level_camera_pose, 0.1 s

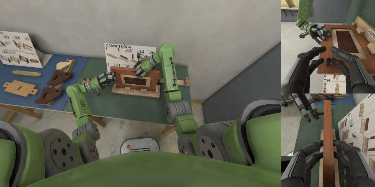R -32 574 470, -65 76 9, 13 -1 99, 15, tips 18 -15 146, 18 16 146, -18 16 146, -18 -15 145. L -177 584 426, 92 0 38, 0 100 0, 10, tips 19 13 147, 18 -13 147, -18 -18 146, -18 18 146. Base. Head -5 62. Camera 815, 0 88 47, 100 0 0
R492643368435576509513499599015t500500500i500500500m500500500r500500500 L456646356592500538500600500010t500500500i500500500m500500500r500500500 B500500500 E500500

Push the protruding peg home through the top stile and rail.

R492644368436576509513500599000t500533480i500455469m500455469r500543471 L456646357592500538500600500010r500500501
